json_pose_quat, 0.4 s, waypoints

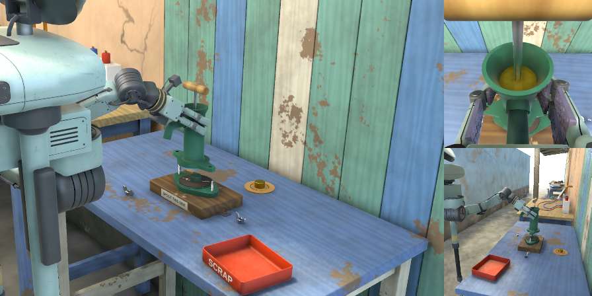R 712 201 223, 85 1 -53, 1 -100 0, 57. Base. Camera -287 -1020 727, 63 70 -34, 75 -66 4
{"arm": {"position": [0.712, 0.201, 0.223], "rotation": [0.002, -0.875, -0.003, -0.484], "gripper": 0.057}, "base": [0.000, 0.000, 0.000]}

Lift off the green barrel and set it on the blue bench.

{"arm": {"position": [0.740, 0.351, 0.218], "rotation": [0.065, -0.866, -0.119, -0.482], "gripper": 0.048}}
